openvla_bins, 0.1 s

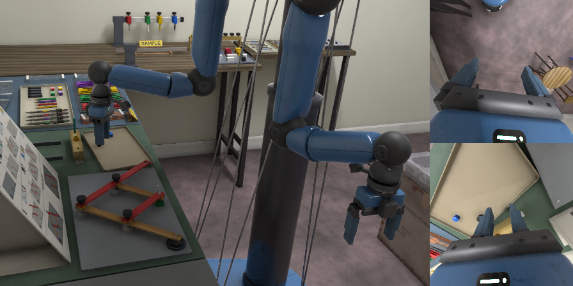R -367 -17 1591, -7 89 45, -16 43 -89, 36. L 355 211 1120, -7 89 45, 97 -5 25, 94. Base. Camera 1604, 7 -89 -45

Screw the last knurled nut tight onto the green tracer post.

125 125 134 130 115 122 99 128 128 128 128 128 128 255 128 128 128
